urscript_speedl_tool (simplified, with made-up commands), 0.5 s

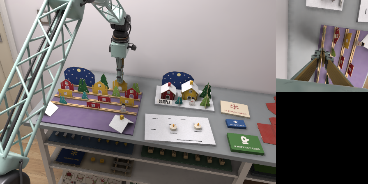R -65 753 1213, 0 100 0, -15 0 -99, 1. Camera 857, 3 57 82, 100 -5 0

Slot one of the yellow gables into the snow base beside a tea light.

speedl(in_tool([0.031, 0.028, -0.154, 0.00, 0.00, 0.00]), a=5)
rq_move(255)
